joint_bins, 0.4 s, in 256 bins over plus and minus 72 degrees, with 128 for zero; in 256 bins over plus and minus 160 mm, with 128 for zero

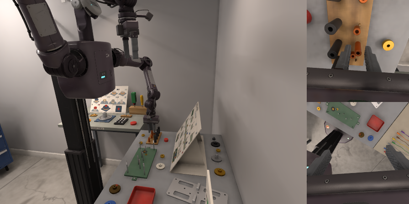R joints 170 31 -122 117 -80 66 125, 333 -137 606, 0 0 -100, 59 -81 -1, 110. L joints 69 62 -124 111 -43 -26 40, 289 281 46, -1 1 -100, -100 0 1, 27. Torso joints 937. Base. Camera 579 -795 622, -23 93 -30, 97 22 -5

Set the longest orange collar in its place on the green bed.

128 128 128 128 128 128 128 255 125 126 128 125 131 128 127 63 128 128 128 128
